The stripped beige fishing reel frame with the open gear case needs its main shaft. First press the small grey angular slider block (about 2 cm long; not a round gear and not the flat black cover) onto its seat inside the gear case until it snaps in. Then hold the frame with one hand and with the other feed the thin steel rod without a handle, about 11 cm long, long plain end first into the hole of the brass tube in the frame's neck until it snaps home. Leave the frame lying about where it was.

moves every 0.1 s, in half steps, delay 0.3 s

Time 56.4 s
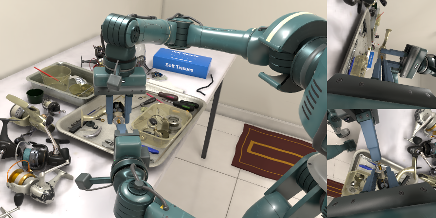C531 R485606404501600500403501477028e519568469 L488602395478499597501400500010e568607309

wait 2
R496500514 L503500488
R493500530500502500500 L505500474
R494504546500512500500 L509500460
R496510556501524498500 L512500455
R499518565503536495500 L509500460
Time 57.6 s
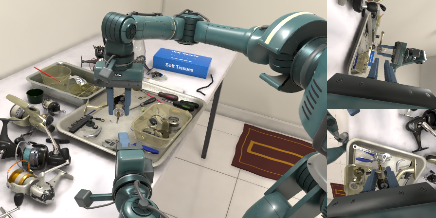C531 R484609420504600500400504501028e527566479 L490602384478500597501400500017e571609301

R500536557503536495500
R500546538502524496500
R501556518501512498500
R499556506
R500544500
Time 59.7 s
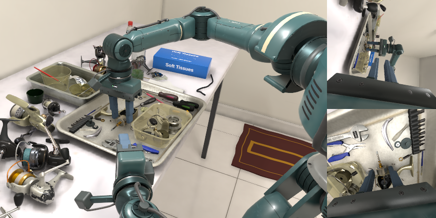C531 R485627442510600499412509547040e538564488 L490602384478499598501400500017e571609301

R533498533
R524500524503500499500
R512500512
R505500504501500498500
hold
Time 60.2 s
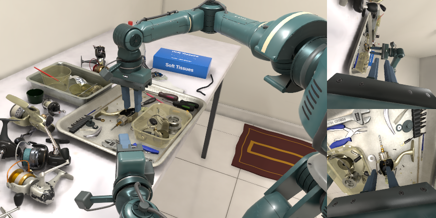C531 R492622449511599503412509547022e544559492 L490602384478499598501400500017e571609301

hold
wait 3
R503510503
R506518507
R506520507
R503514503
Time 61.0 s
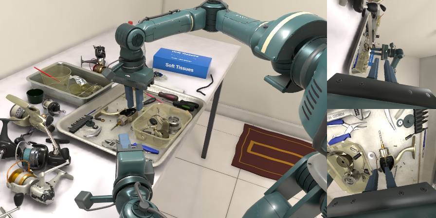C531 R493622450512599503412509547020e546558493 L490602384478499598501400500017e571609301

R502512501
R502510501499500502500
R502508501497500505500
R502504501498500508500
R502504501499500513500
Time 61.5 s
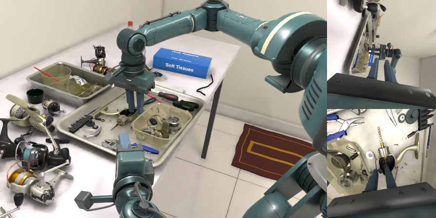C531 R494626451512599503412509547020e547558493 L490602384478499598501400500017e571609301

R502504501499502513500
R502504501497502512500
R503504499497500512500
R503506499498500514500
R502504501498500514500
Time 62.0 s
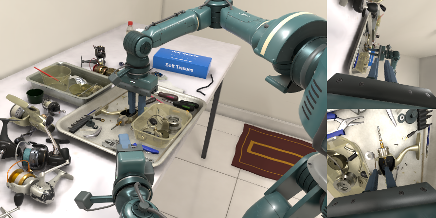C531 R494628451504600502412503548020e550556495 L490602384478499598501400500017e571609301

R500504500498500510500
R500504500497500505500e509502504
hold
R500504500
hold
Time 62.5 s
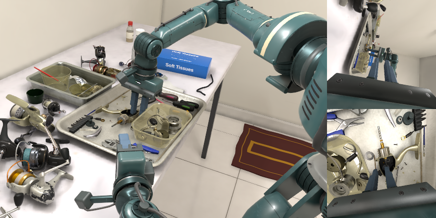C531 R495629451493600500412494548020e554552497 L490602384478499598501400500017e571609301

hold
hold
R498500499502500492500
R498496499503500484500
R496492498505500480500
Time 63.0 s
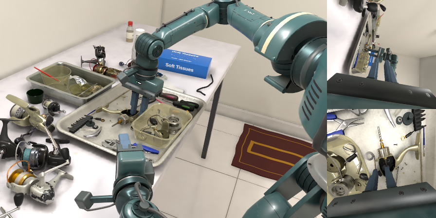C531 R495629451492600499413493548020e555553497 L490602384478499598501400500017e571609301

R498492499505498480500
R496490498504498482500
R496488500503500484500
R495478497
R491470491
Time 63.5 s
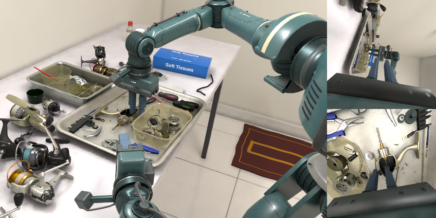C531 R494628451504600502412503548020e550556495 L490602384478499598501400500017e571609301

R473476477497500501500
R458490463495500502520
R458500463495500502500
R469502472497500503500
R483502485
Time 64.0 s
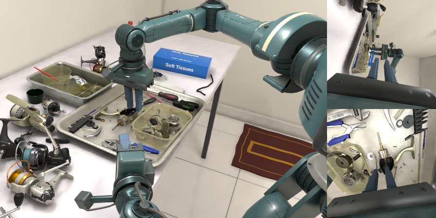C531 R491622449511599502413509548020e545559492 L490602384478499598501400500017e571609301

hold
hold
hold
hold
hold
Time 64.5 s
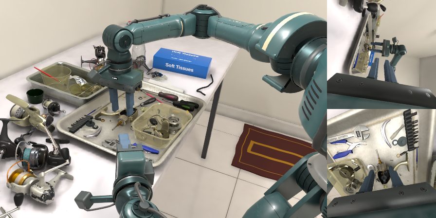C531 R484623443510600500412509548040e538563488 L490602384478499598501400500017e571609301

hold
R501512498500498500500
R501526494500494500500
R503532495498494499500
R503530497
R503526499
R503522499
R500514500
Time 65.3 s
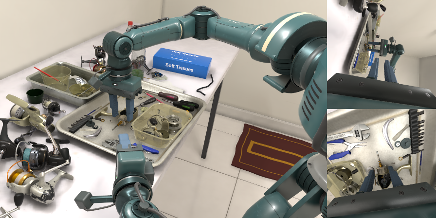C531 R485628442510599500411509545040e538564488 L490602384478499598501400500017e571609301

hold
R500500500
R500500500500500500460
hold
R500500500
hold
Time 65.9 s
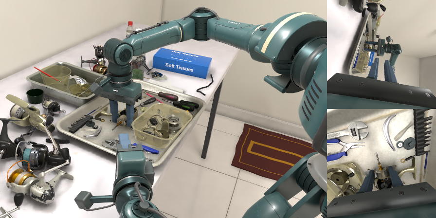C531 R485631442510599499411509545040e538565488 L490602384478499598501400500017e571609301

hold
hold
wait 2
R500482500
R500462500
R501440498502498501500
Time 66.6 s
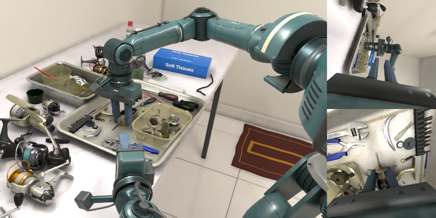C531 R485631442510599499411509545028e538565488 L490602384478499598501400500017e571609301

R501432494502494501500
R499436473499484502500
R498446451498470504500
R499460431497458505500e464506473
R498472422497452505500e459508466
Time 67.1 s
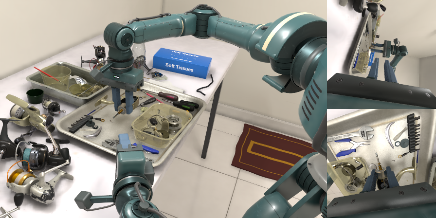C531 R485619441510600500410509542028e538563488 L490602384478499598501400500017e571609301

R498478418497450505500
R497478420497450507500
R498478422497454507500
R499480429497460505500
R502484444498472504500
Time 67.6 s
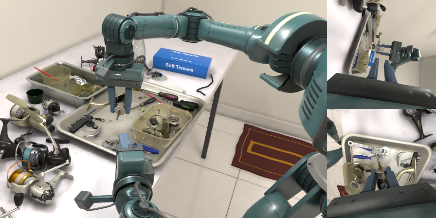C531 R485610422505600501400505504028e529565481 L490602384478499598501400500017e571609301

R504488458499484502500
R504492467
R505494474
R505498485
hold
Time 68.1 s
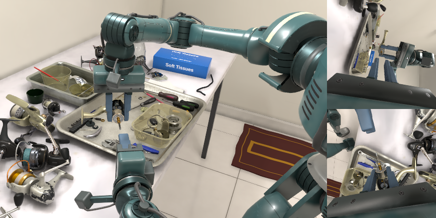C531 R485606407501600500403501477028e521567471 L490602384478499598501400500017e571609301

hold
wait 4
L497500512500500500497
L494500523
L492498532
L492498532
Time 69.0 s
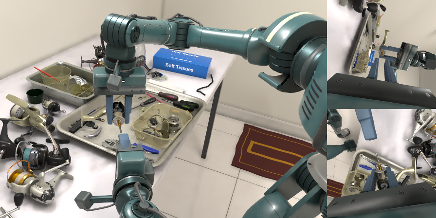C531 R485606404501600500403501477028e519568469 L490602384478499598501400500017e571609301

L492500532
L493502530
L495500526
L495500520
L499500513
